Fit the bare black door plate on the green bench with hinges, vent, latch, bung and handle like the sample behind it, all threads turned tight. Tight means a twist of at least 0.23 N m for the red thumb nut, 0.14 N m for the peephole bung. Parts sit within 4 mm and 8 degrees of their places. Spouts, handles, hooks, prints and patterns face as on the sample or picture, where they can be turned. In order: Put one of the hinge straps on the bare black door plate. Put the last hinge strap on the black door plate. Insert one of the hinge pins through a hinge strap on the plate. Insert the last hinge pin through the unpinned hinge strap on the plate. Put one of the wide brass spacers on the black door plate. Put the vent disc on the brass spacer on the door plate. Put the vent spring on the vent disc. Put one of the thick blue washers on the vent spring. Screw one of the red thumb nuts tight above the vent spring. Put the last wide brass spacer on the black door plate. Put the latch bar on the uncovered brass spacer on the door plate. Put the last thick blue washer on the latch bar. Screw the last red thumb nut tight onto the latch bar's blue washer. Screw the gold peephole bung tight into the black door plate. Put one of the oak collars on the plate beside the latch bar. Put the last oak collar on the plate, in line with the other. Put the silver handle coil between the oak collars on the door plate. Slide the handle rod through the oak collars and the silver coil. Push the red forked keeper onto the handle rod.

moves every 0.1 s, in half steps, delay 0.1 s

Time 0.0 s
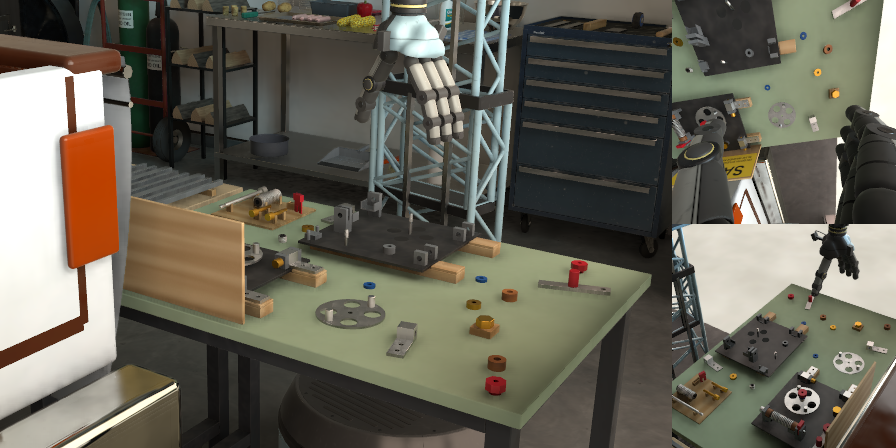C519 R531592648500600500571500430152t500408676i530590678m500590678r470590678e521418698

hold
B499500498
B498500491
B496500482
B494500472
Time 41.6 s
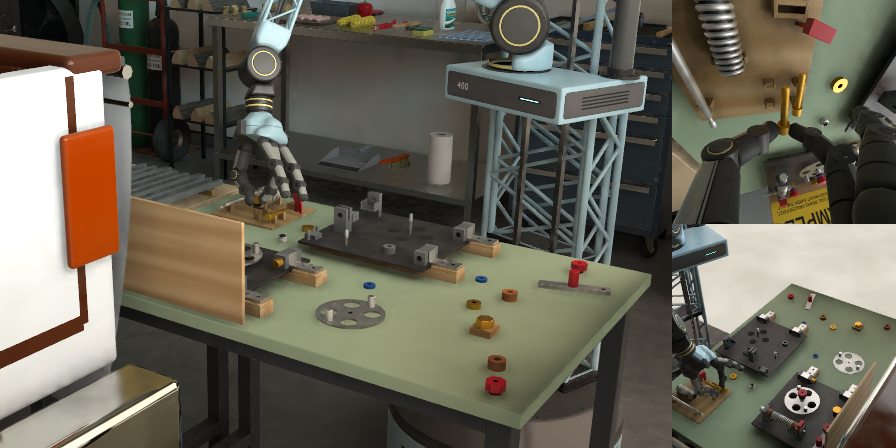C519 R466651744501591459582476448010t500481676i530597676m500515678r470597676e508495829

R581460452504500504500t500523490m500467482r500499500
R587468450504500504500t500525488m500463479r500498501
R589476450504500504500t500527486m500460475
R593482450504500504500
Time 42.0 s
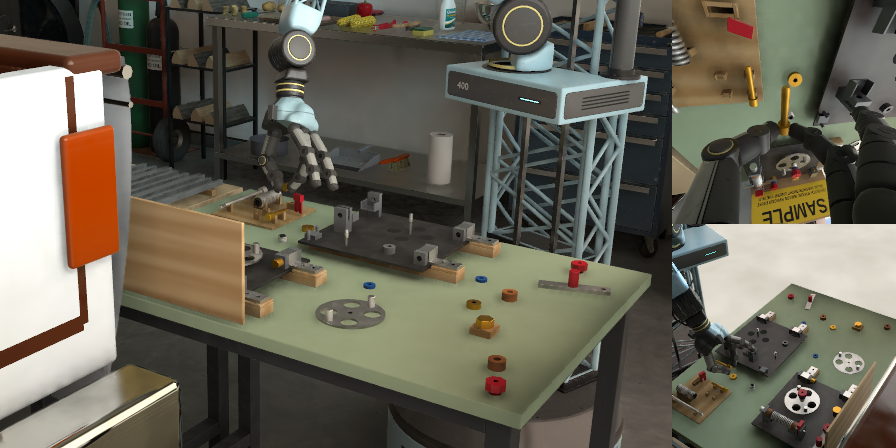C519 R484644734497592462582481447009t500482675i530597676m500515678r470595676e519482815

R589486450506498504500
R583492452506498504500m500460476
R579494454504500504500t500526487i500499500
R573496460504500504500t500521490i500498500m500468482r500498500
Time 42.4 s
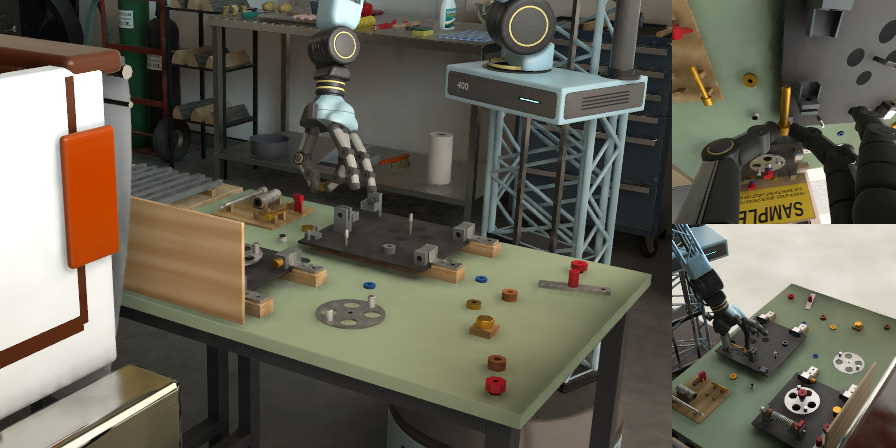C519 R501642724494593464583485447009t500482675i530597676m500515678r470595677e530474797

R569498462504500504500t500522489m500466481r500499500
R567502462i500497501
R563502463502500502500t500517492i500495502m500473486r500498501
R563504465504500504500t500512495i500496502m500481491
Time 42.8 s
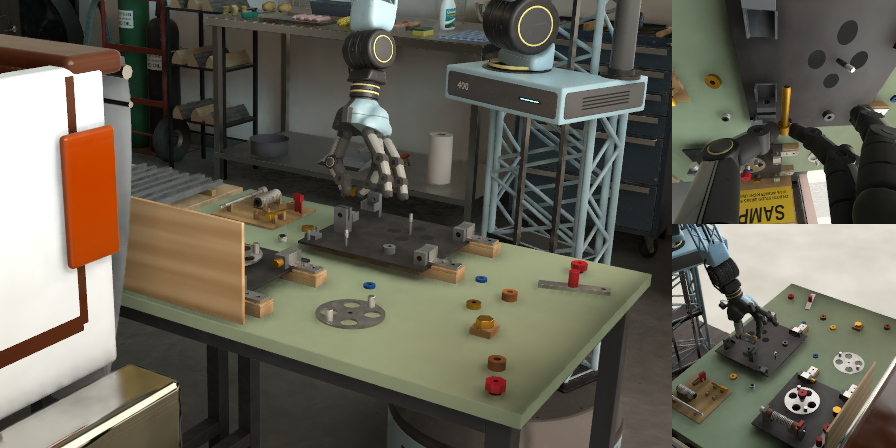C519 R516642716491594466583488446010t500482675i530594676m500515678r470593677e541470782

R565506464504500504500i500499501r500499500e554492429
R569508462504500504500t500514494i500502499m500479490r500501499e552496433
R567510462504500504500t500513495m500480491e554500435
R571516460504500504500t500515494m500477489r500502499e552506435
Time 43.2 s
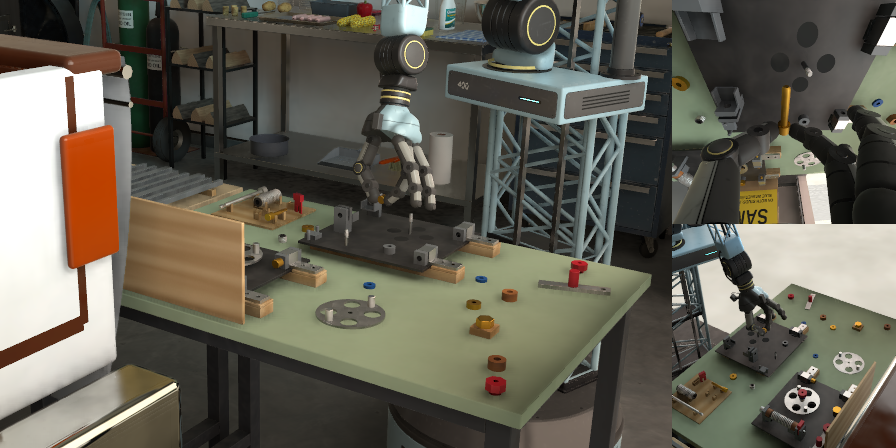C519 R530644708488594469583492446010t500482675i530593677m500515678r470592677e552470768

R573520460504500504500t500518492m500472486e550510433
R573526460504500506500t500521491i500501500m500468483r500502500e548516429
R573534460504500506500t500520491m500469484r500501500e548524425
R565540464504500504500t500522490m500467482e548530425
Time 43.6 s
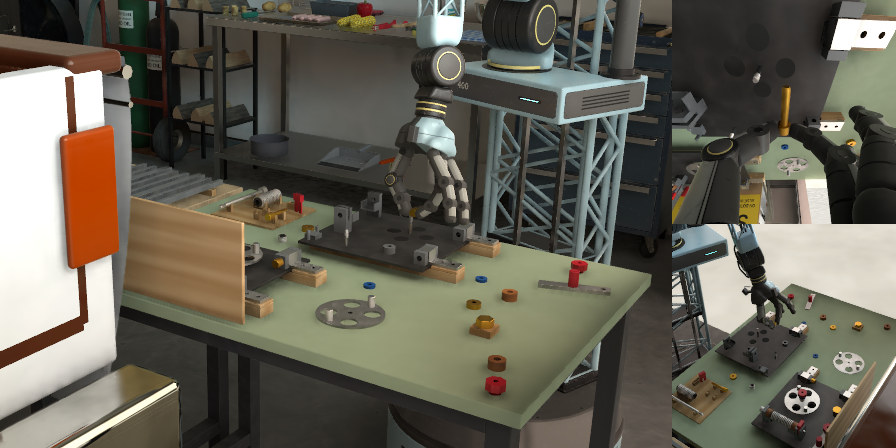C519 R546649699485595471584497445010t500482675i530594676m500515678r470595676e563473752

R549538473t500524488m500463479e541528437
R530528483502500502500t500521490i500499500m500467482e525522457
R516514492t500522490m500466482r500499500e511514478
R506504496t500516493i500497501m500474487r500497501e502504494
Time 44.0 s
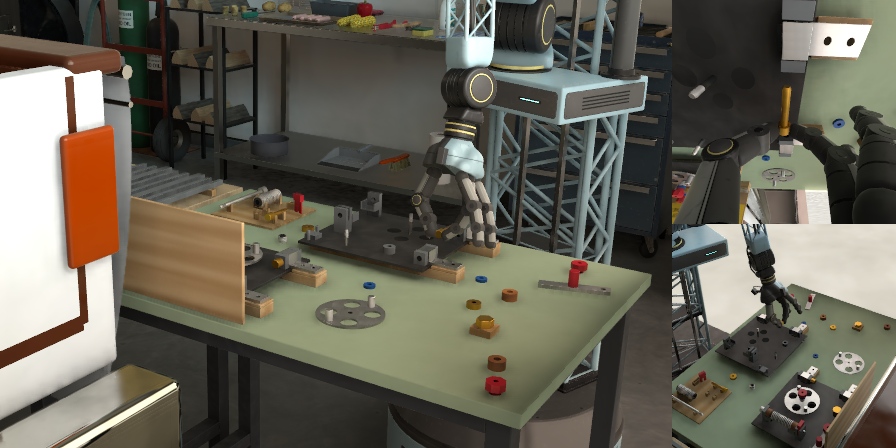C519 R556656694483595474584500445010t500482675i530594677m500515678r470594676e569478742

Rt500511496m500481492e500502500
Ri500499500r500499500
Ri500501500r500501500
hold
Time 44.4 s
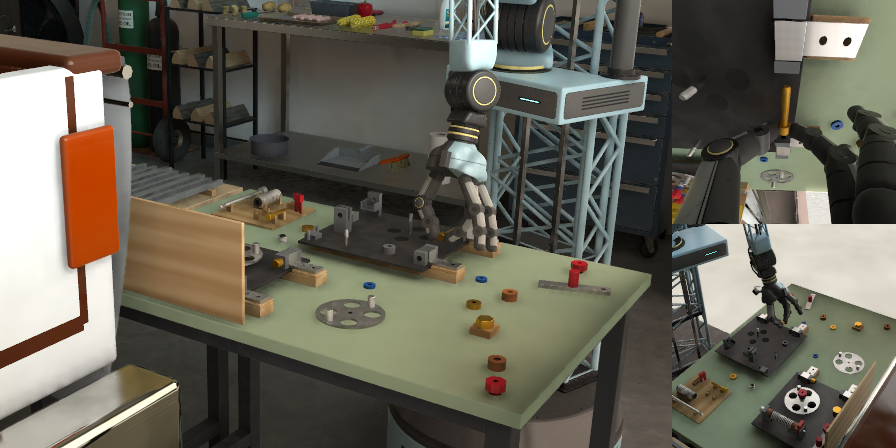C519 R556657694483595473584500445011t500482675i530592677m500515678r470592677e569478742

hold
R502504502
R502510504t500512495i500501499r500501499
R502514506
R502514506
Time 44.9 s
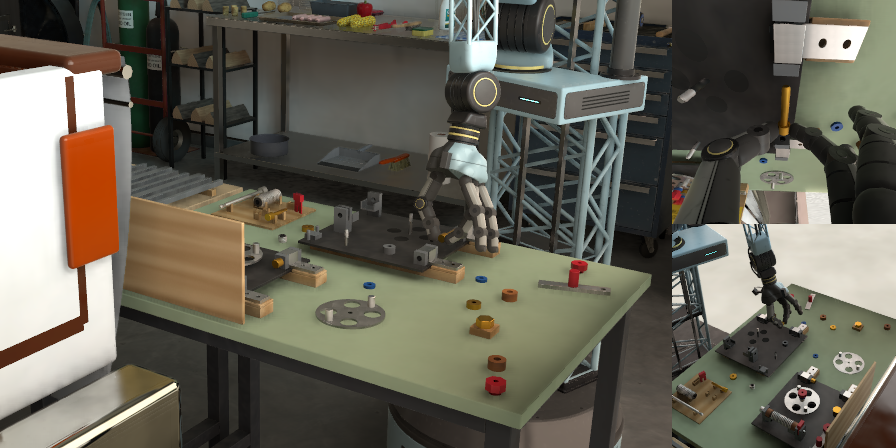C519 R556658694483595474584500445011t500482676i530593677m500515678r470593677e567480741

R504512506
R506510508502498498500
R504506508
R504500508500500500500
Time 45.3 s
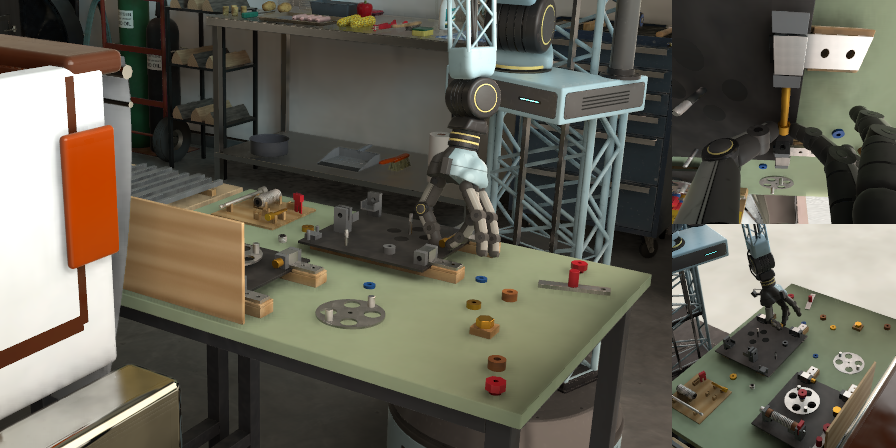C519 R557661696484595474584500446011t500482675i530594676m500515678r470594676e566481740

R504500506
R502500504
hold
hold
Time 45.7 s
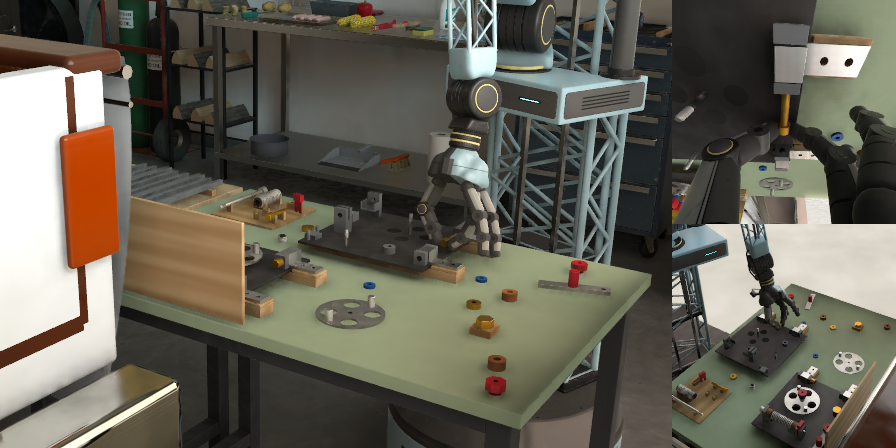C519 R558661697483595474584500446011t500482675i530594676m500515678r470594676e565481741

hold
R502500504
R506500508
R508500512
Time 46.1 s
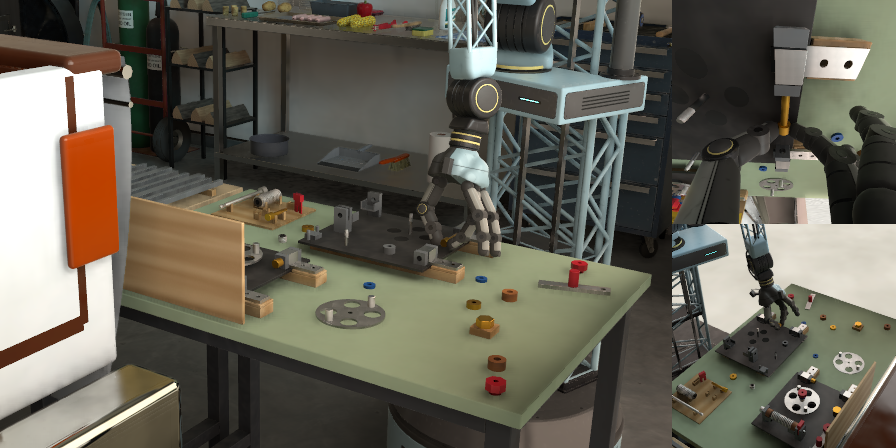C519 R558661698483595474584500446011t500482675i530594676m500515678r470594676e565481741

R510500516
R512500516
R512500516
R510500516
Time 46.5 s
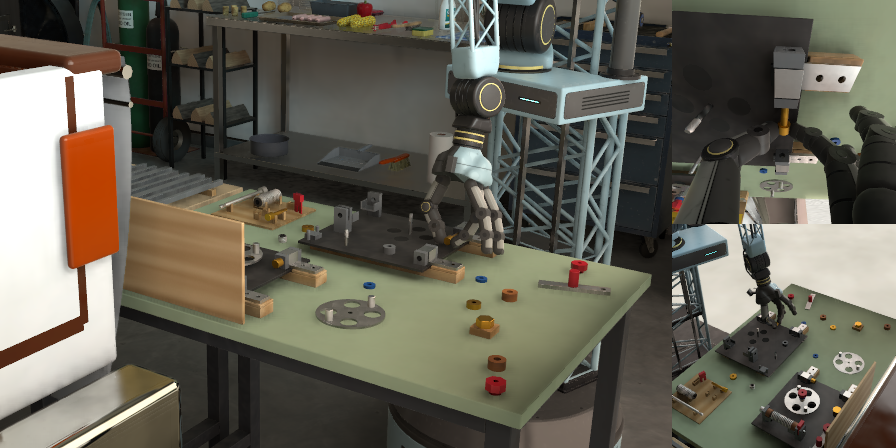C519 R561661701483595474584500446011t500482675i530594676m500515678r470594676e564481742

R510500518
R510500516
R510500516
R510500516
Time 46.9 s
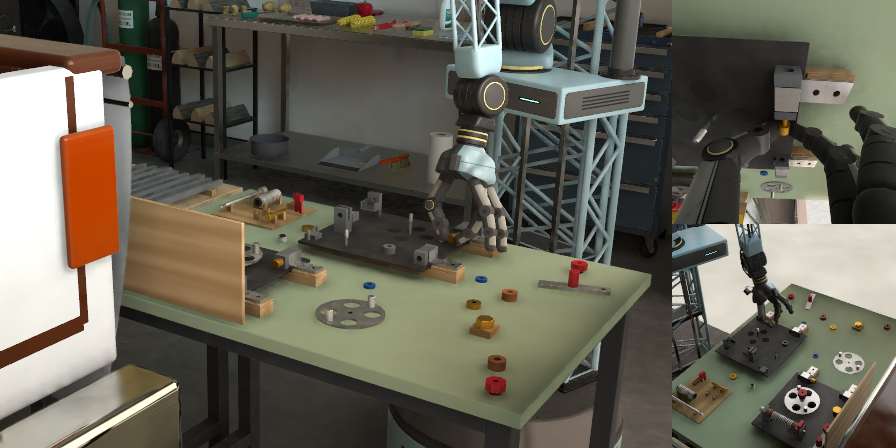C519 R563661705483595474584500446011t500482675i530594676m500515678r470594676e563481742

R510500514
R508500512
R506500510
R504500508
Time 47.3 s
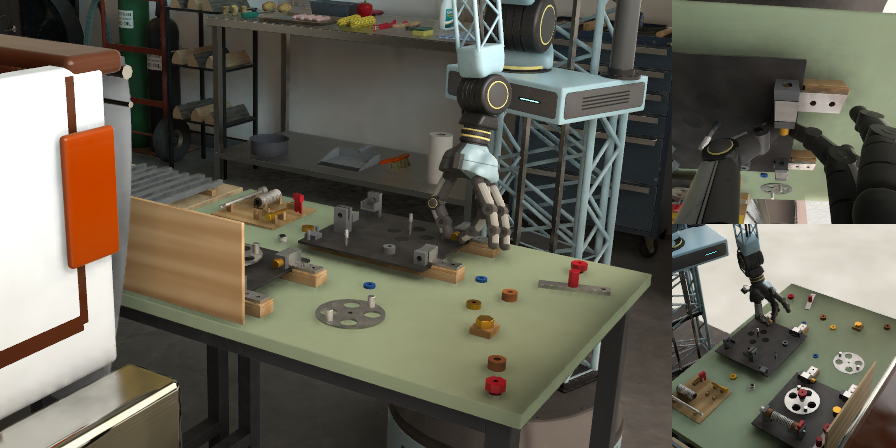C519 R565661707483595474584500446011t500482675i530594676m500515678r470594676e563480743

R504500506
hold
Rt500515494m500476489
Rt500518492m500472486
Rt500521490m500468483
Rt500517493m500474488
Rt500506498m500491497
Rt500499500m500501500
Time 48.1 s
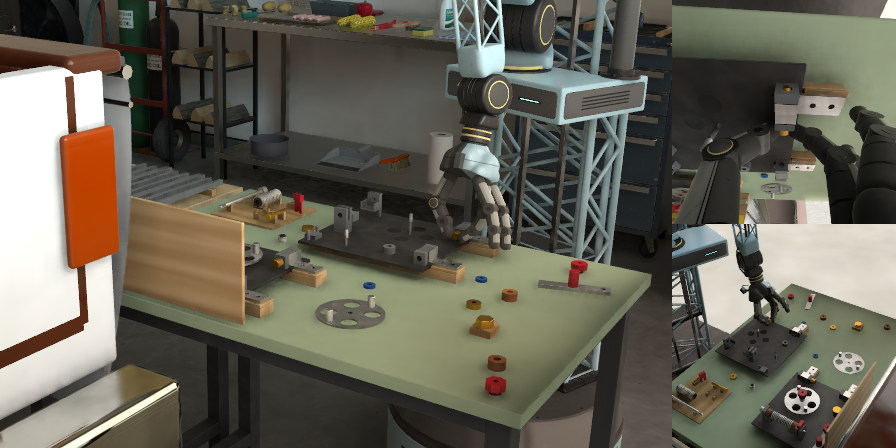C519 R565661708483595474584500446011t500482675i530594676m500516678r470594676e563480743

Rt500499500
Rt500499500
Rt500499500m500500499
Rt500497500i500502499m500503500r500502499
Rt500493500i500511494m500507500r500511495
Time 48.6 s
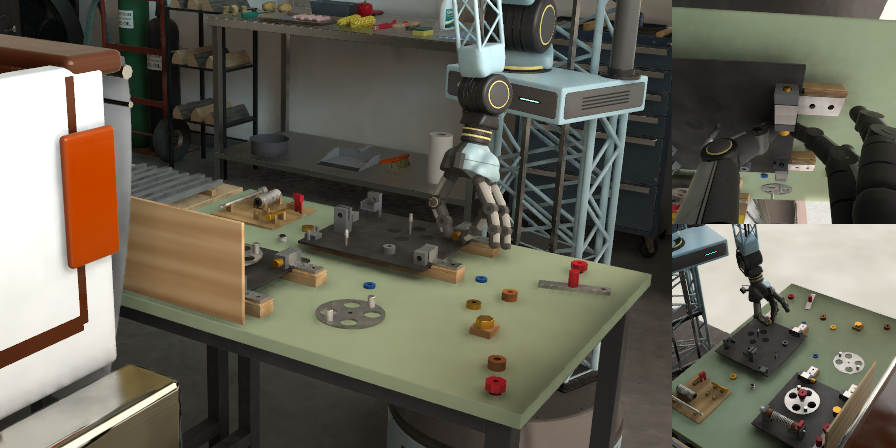C519 R565661708483595474584500446015t500480676i530594676m500518678r470594676e563480743

Rt500492500i500517491m500506500r500516491
Rt500492500i500522487r500521488
R498498500t500494500i500517489m500501500r500519487
R498488500t500496500i500512491r500514490
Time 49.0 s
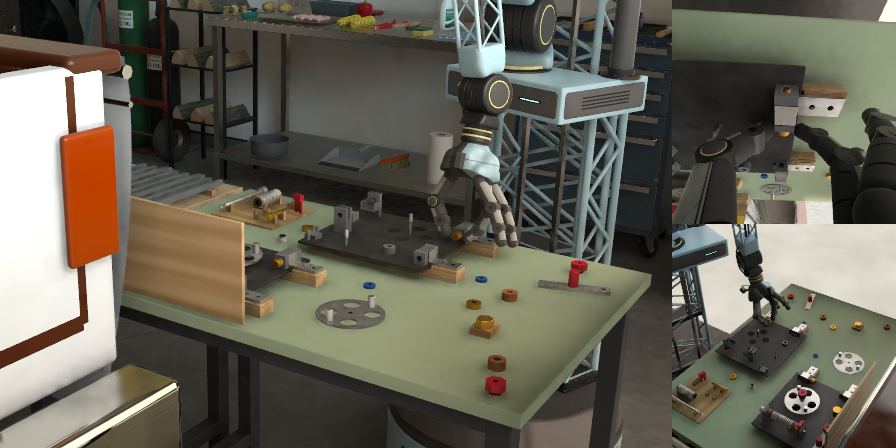C519 R565661708483595474584500446028t500472676i530614666m500524678r470613666e563480743

R498476498t500501500i500508494r500508494
R490464500t500503500
R474458501498500500500t500501500i500503497m500498500r500502498
R452456509496500500500t500503500r500501499
